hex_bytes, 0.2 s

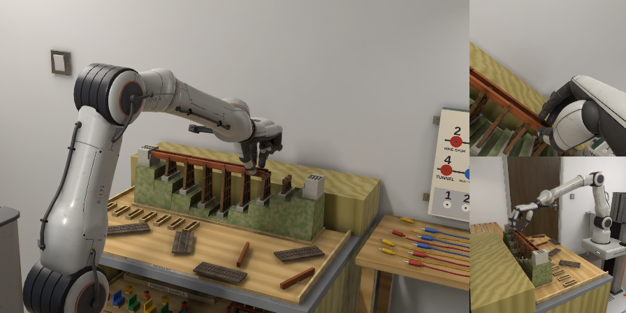R 74 551 1666, 17 91 38, 34 -41 84, 13, tips 22 50 176, 34 84 178, 9 84 178, -14 57 88, -30 55 79. Base. Camera 1597, 1 30 95, 100 -3 0

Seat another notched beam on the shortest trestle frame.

7FC8037D2800800800E708008008008008008008008008008008018107FE7FD80F800800800
